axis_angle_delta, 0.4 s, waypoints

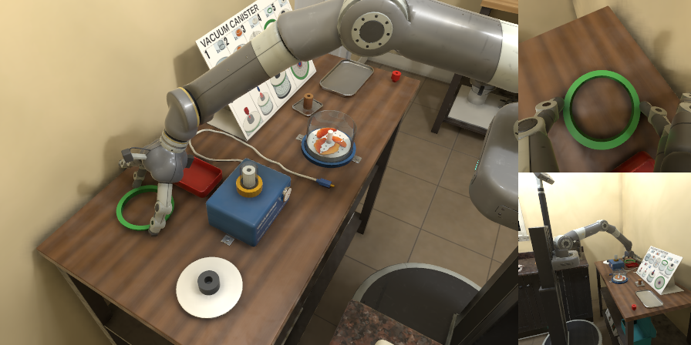R 792 369 22, 28 43 -86, 84 -54 0, 131, tips 0 -82 175, 30 125 157, 0 72 178, -30 127 155. Base. Camera 246 751 776, 35 -59 -73, -86 -51 0

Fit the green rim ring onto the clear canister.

position: 0.0 0.0 1.0; rotation: 0.43 0.90 0.02 0.2; gripper: 11.6; thumb: 0.0 1.6 0.3; index: 0.0 0.3 -0.3; middle: 0.0 -0.6 0.3; ring: 0.0 -0.1 0.0
base: 0.0 0.0 0.0
